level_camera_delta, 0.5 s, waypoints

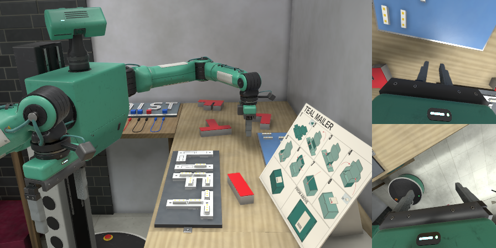R -260 384 603, 0 100 0, -36 0 -93, 110. L 232 527 1345, 0 100 0, -8 0 -100, 28. Base. Camera 606, -1 34 94, 100 4 0

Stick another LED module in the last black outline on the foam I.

R500500500500500500500 L595520586500501500500 B500500500
